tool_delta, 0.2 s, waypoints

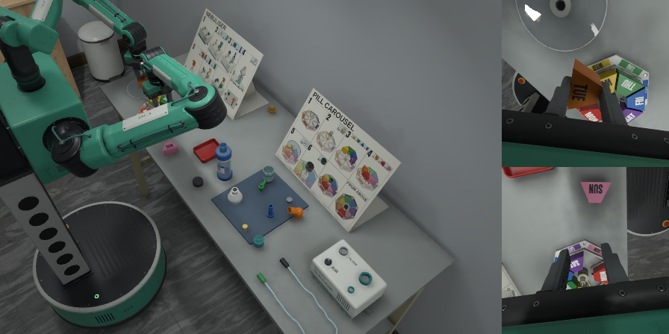R -316 1065 1205, 0 100 1, -81 0 -58, 42. L -430 1115 1429, 1 100 0, 98 -1 -20, 37. Base. Camera 1239, 1 76 65, 100 -1 0

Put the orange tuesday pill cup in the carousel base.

R551494479499501499500 L450519522500499496490 B500500500
